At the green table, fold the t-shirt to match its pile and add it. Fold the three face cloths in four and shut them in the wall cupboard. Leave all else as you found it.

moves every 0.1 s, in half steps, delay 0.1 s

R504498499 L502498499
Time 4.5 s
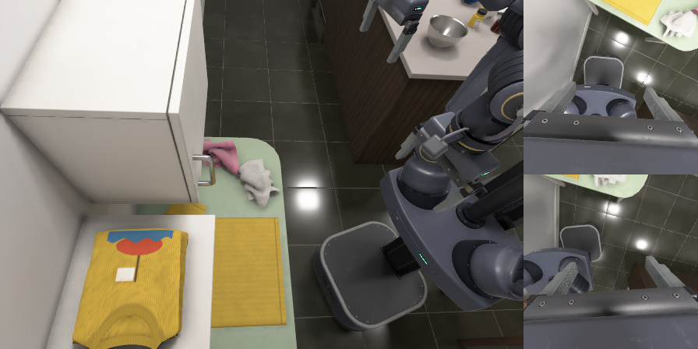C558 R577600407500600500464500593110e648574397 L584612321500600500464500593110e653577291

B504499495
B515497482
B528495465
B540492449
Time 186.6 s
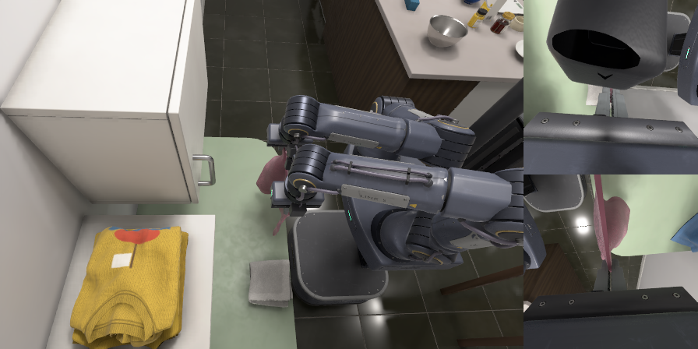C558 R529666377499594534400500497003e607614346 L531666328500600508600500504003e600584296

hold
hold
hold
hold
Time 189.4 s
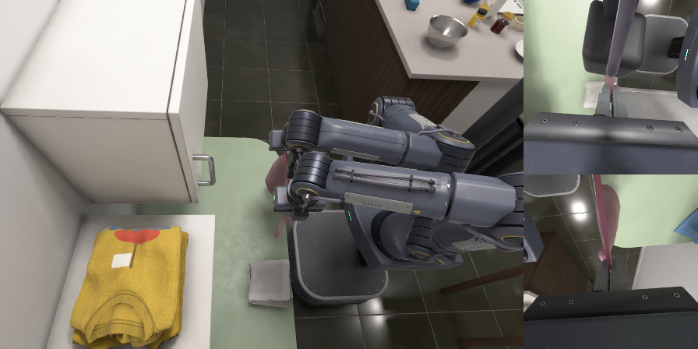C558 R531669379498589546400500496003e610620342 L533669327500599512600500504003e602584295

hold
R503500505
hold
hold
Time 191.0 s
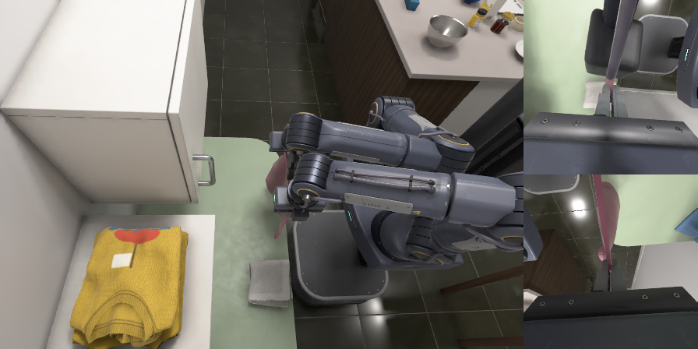C558 R531669379498588547400500496003e610620342 L532669327500599512600500504003e602584295

hold
hold
hold
hold
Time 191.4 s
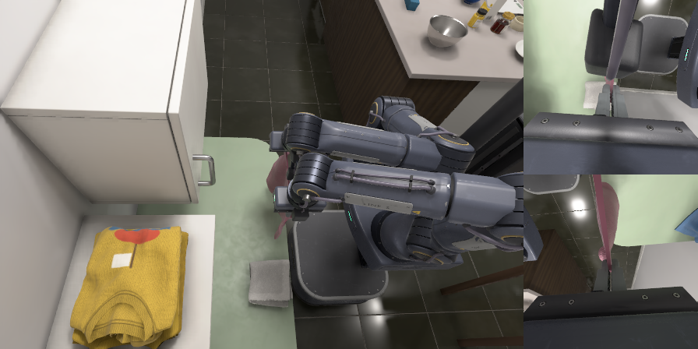C558 R531669379498588547400500496003e610620342 L532669327500599512600500504003e602584295

hold
hold
Le496502491
Le495506480
Le494508476
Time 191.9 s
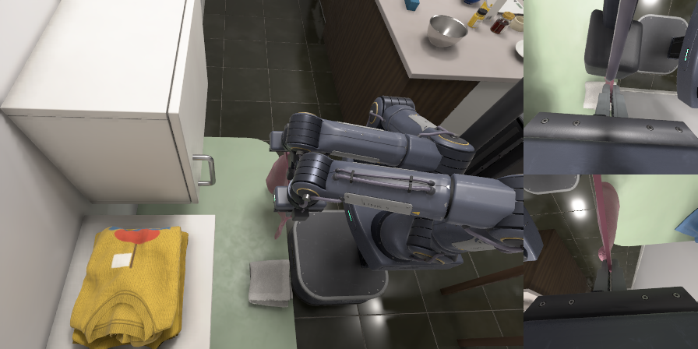C558 R531669379498588547400500496003e610620342 L532669328500599512600500504003e601584293

Le492510475
Le492510475
Le492510475
Le490512475
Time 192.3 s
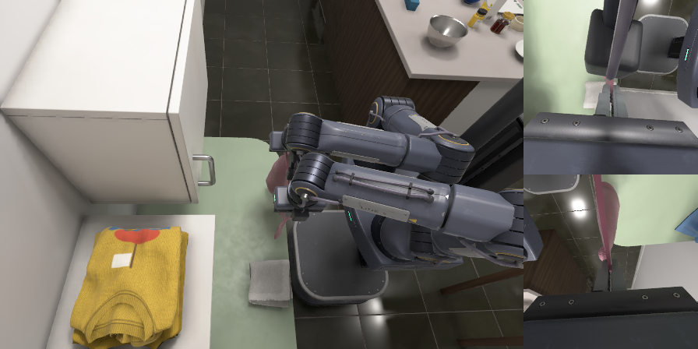C558 R531669379498588547400500496003e610620342 L532669328499599512600500504003e600586287

Le490512475
Le490512475
Le489514472
Le487516472
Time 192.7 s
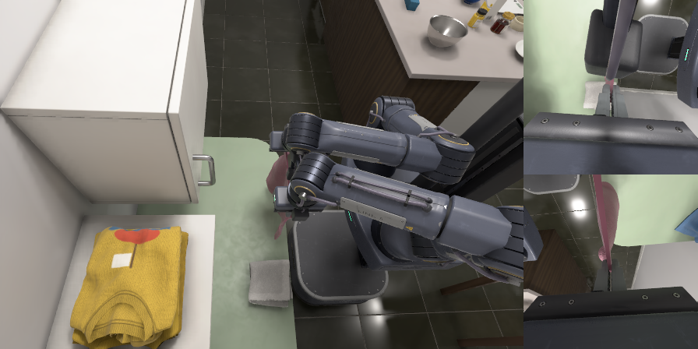C558 R531669379498588547400500496003e610620342 L532669328499599512600500504003e597589282

Le487518470
Le487520470
hold
hold
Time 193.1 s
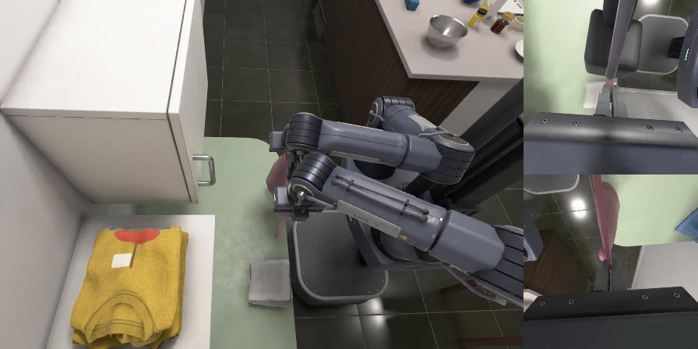C558 R531669379498588547400500496003e610620342 L532669327499599512600500504003e595592277

hold
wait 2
R502508509 L501508504
R500518515 L500518508
R494530515499500502500 L496530509499502502500
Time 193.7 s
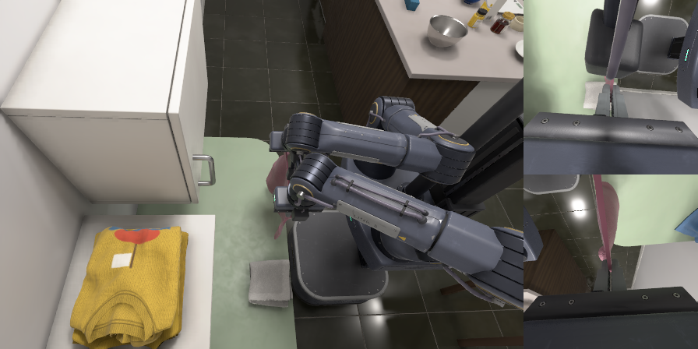C558 R531670380498588547400500496003e609621341 L532670328500599512600500504003e594593277

R487540511498500506500 L488538507498500506500
R480544507498500508500 L481542503498500508500e475516492
R476540506497500510500 L475540500500500508500
R470538503497500510500 L469538498500500508500
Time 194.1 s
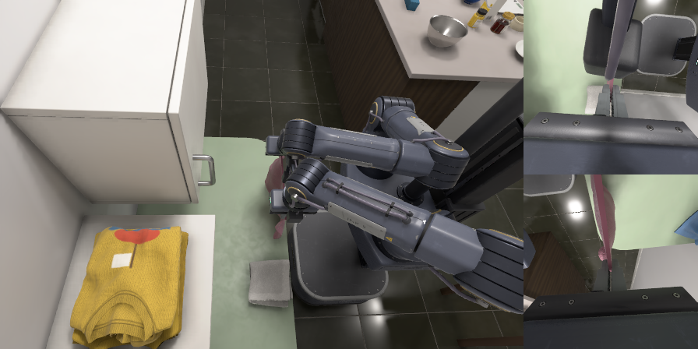C558 R527679381494588547400496496003e607625340 L529679329496599512600504503003e589596276

R467536502498500508500 L466534497498500508500
R462534503496500507500 L463532499497500510500
R462534503496500507500 L463532499499500510500
R464532503496500507500 L463532499500500508500
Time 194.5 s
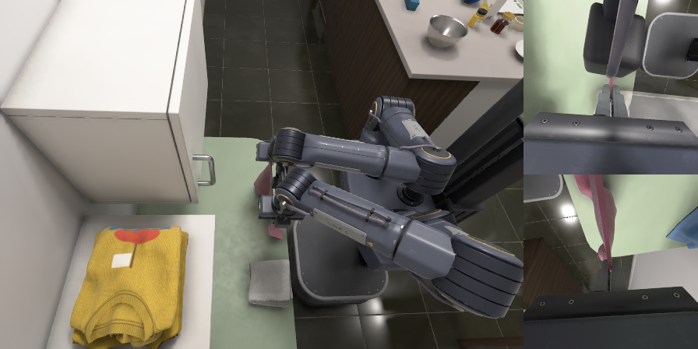C558 R519686381490589545401490497003e601629339 L521686329490599512599510503003e582599276

R464532503496498509500 L462532496498500508500
R462534503496498509500 L461532498497500510500
R462534503497500510500 L463532499499500510500
R462532503497500512500 L464532497499500510500
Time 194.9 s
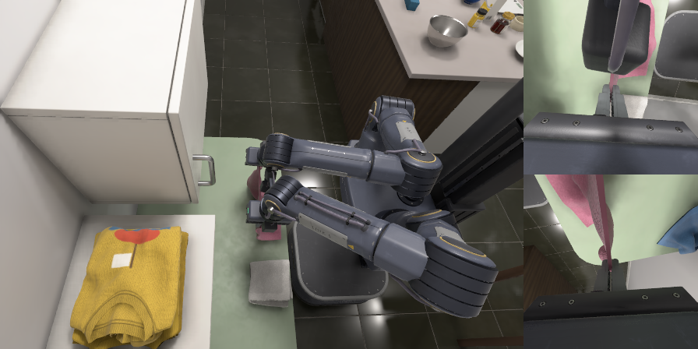C558 R511694380484589543401484496003e596632339 L513694329484598512599516503003e576603276

R462532503495500511500 L462532496499500512500
R464532503495500511500 L461532498499500512500
R464532503497500510500 L464530497497498510500
R472524503498498508500 L474522497498498508500
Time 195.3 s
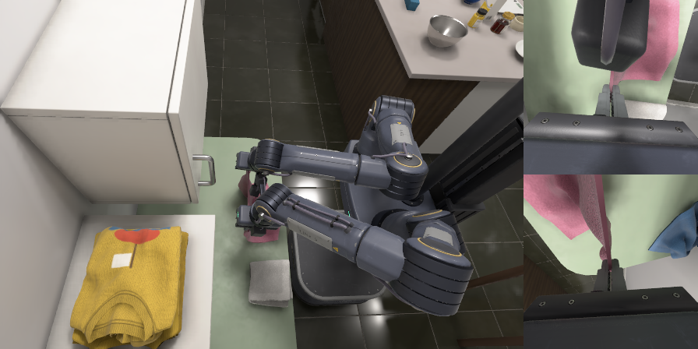C558 R503701380478588541403477497003e591637339 L505701329477597512597523503003e570607278

R484514504 L484512498
L494504498
L501500498499500502500
R501500504
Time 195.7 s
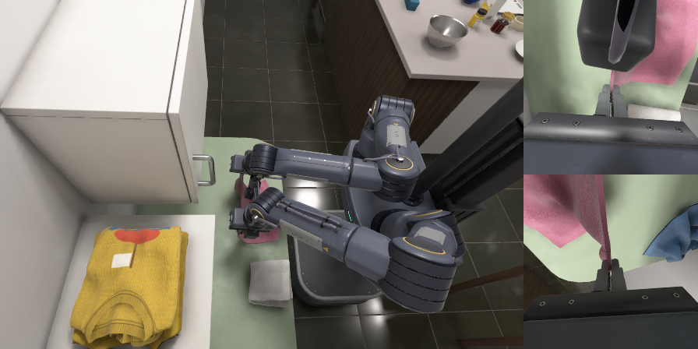C558 R500703380475588540403475496003e590638339 L501704328475596511597525503003e569608278

L501498498
hold
hold
hold
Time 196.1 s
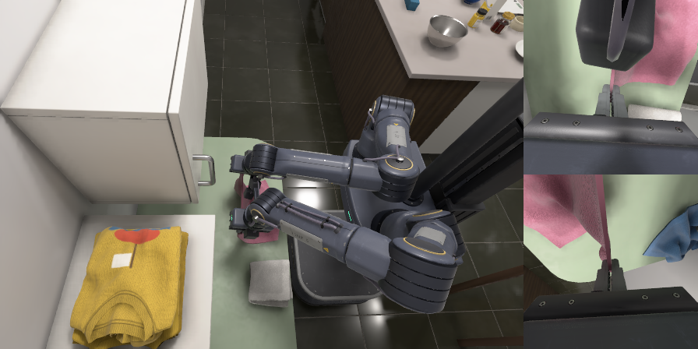C558 R500704380475588540403475496003e590638339 L501704328474596512597526503003e569609278

R493502504500502506500 L494502498498500506500
R484506504501502511500 L484506498499500510500
R474510504502502517500 L474510497498500516500
R466510504503502521500 L466510497497498520500
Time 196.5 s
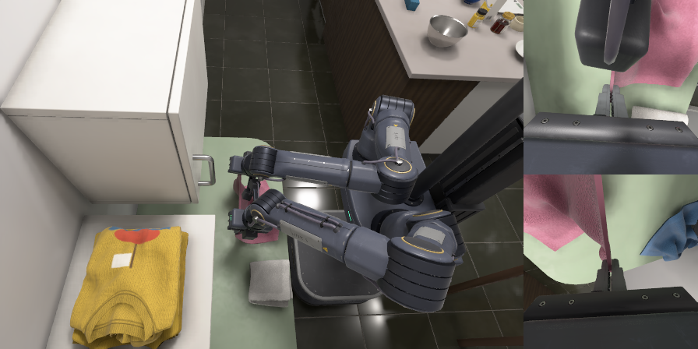C558 R496705380469586541405468496003e590641338 L498705328468594511595532503003e568609279

R462512504505502522500 L463512499498498522500
R462514504505502522500 L462512496498500522500
R460518502502502523500 L460518496498500522500e483506516
R460522502502502523500 L459520498498500522500e479508524
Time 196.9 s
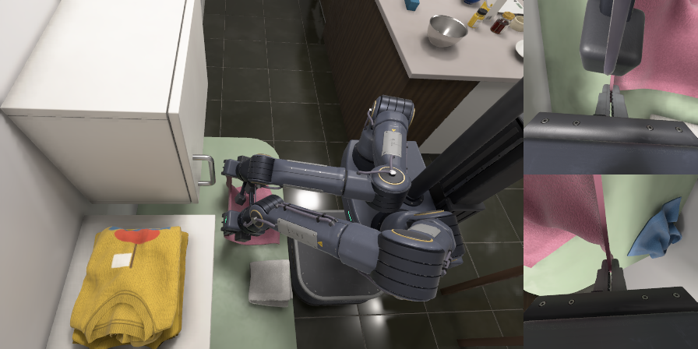C558 R488708380457579544412453497003e589649336 L489709328454588511589546503003e565609283

R458526503502502523500 L459524498498500524500e477508533
R458526503502504523500 L457524497498498524500
R460524504502504523500 L459524498498498522500
R460522504503502521500e484546504 L459520498499500520500e483514510
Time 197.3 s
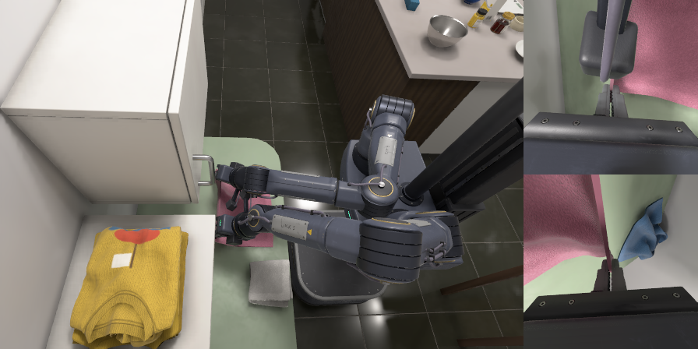C558 R478714380446569547420440497003e586661336 L480714328440579510580560503003e560612289

R456520501503502519500e477534510 L457518497499500520500e472546482
R456518503502504517500e474534514 L455516499499500518500
R452518500502504517500e469536517 L452514496500498516500
R456516501502502517500e473532516 L455512497500498516500
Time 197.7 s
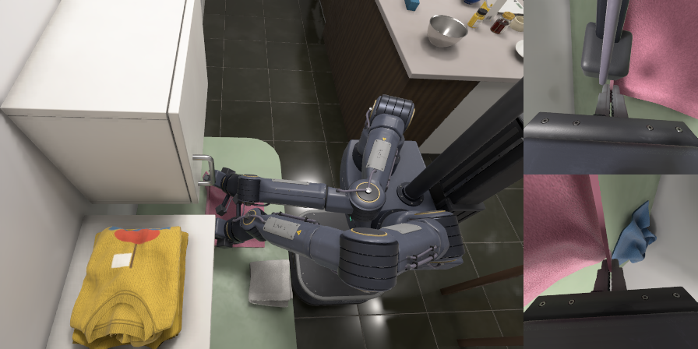C558 R469718379438561550429430497003e581668338 L470718327430571510572570502003e554622285

R468510504501502513500 L468508498499500512500
R482506504500502508500 L480506499500500508500
R495502505499500504500
R499500504
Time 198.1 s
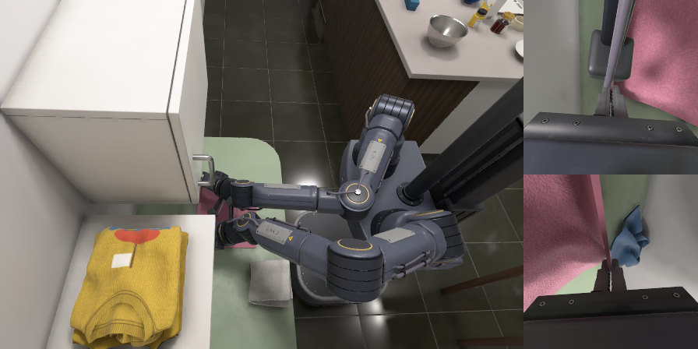C558 R464720379435557551433426497003e579672340 L465720327426567510567574502003e552627283

hold
L501498498
hold
R507492504499500498500 L506492500499500498500
R513484505498498493500 L515484500498500493500
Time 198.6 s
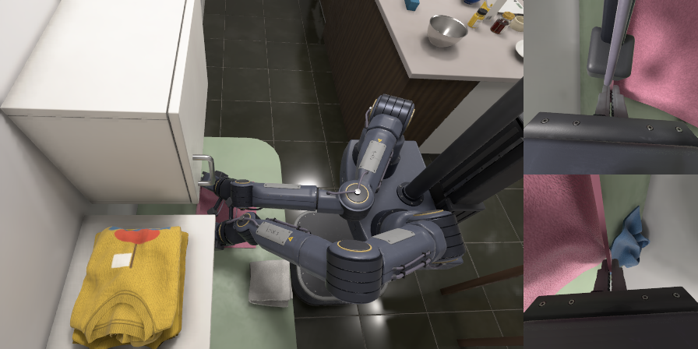C558 R464720379435557550432426497003e579671340 L466720327427567510568573502003e552627284

R521476506495496486500 L523474500499500487500
R528470505494494482500 L529470501500498484500
R534468505494494482500 L531468502501498482500
R536470505494496482500 L533468500501500482500
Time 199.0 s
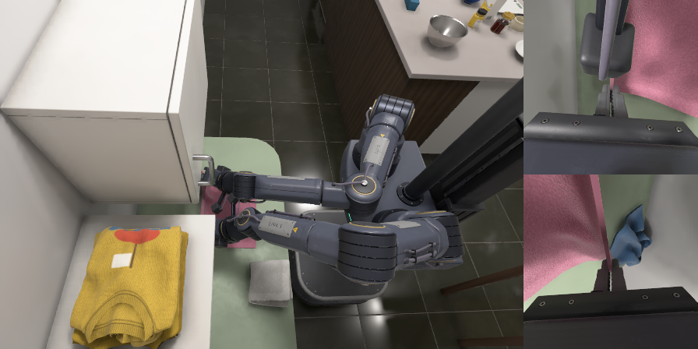C558 R469714379440566545425434497003e580658339 L471714327435575510576565502003e557615292

R538472504492496481500 L537468501500500484500
R540476504492494481500 L541474502500498484500
R542478505492494481500 L543480501501500482500
R544482505494496484500 L543484501500500484500
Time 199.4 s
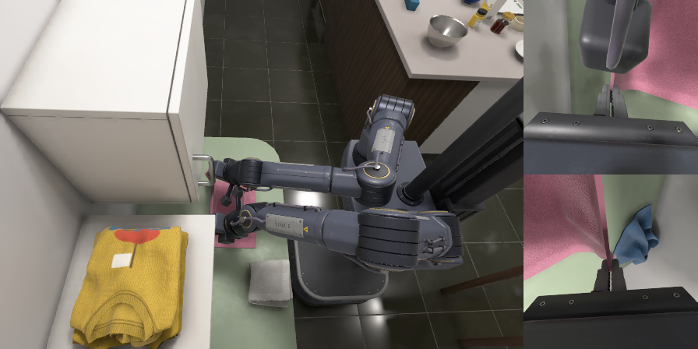C558 R477709379448576539417444497003e582644340 L479709328445583510583555503003e562609290

R546490506493496486500 L545488501500500485500
R546494506491494485500 L547492502499500487500
R536496505492496490500e505456514 L537496501500500492500
R521496506495498495500 L521500499500500494500
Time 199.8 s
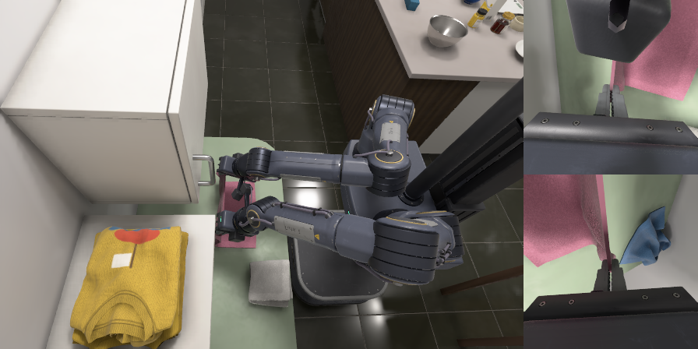C558 R486707379453582533412452496003e585634342 L488707328452587511587548503003e566607287

R511498505 L511500499
hold
hold
hold
